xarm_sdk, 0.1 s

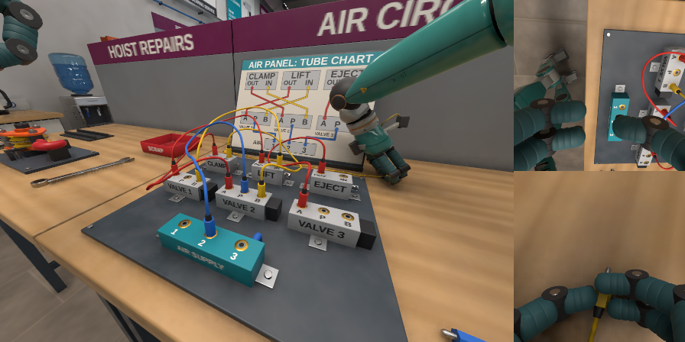R 576 -334 857, -16 -58 -80, -99 8 14, 2, tips 0 -10 129, 12 5 129, -12 13 130. L 363 243 1072, 0 -18 -98, 92 -39 7, 20, tips 0 19 129, 12 -18 130, -12 -18 131. Base. Head 0 26. Camera 200 0 1058, 90 0 -43, 0 -100 0
right.set_servo_cartesian([576.4, -333.7, 857.1, 170.4, -35.7, -89.1])
right.set_gripper_position(15)
right.move_thumb(0.0, -10.4, 129.0)
right.move_index(11.5, 4.8, 129.1)
right.move_middle(-11.5, 13.0, 130.0)
left.set_servo_cartesian([363.4, 242.7, 1071.6, 175.7, 9.7, 66.2])
left.set_gripper_position(132)
left.move_thumb(0.0, 18.7, 129.3)
left.move_index(11.5, -17.9, 130.2)
left.move_middle(-11.5, -18.1, 130.6)
base.move(0.0, 0.0, 0.0)
head.move(0.1, 25.8)

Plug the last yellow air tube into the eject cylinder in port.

right.set_servo_cartesian([576.4, -333.7, 862.1, 170.5, -35.7, -89.2])
right.set_gripper_position(0)
right.move_thumb(0.0, 4.6, 118.0)
right.move_index(11.5, -3.3, 122.4)
right.move_middle(-11.5, -1.0, 122.0)
left.set_servo_cartesian([378.4, 235.0, 1071.6, 176.3, 8.3, 66.3])
left.set_gripper_position(130)
left.move_thumb(0.0, 19.1, 129.4)
left.move_index(11.5, -17.6, 130.2)
left.move_middle(-11.5, -18.2, 130.5)
base.move(-0.2, 0.0, 0.0)
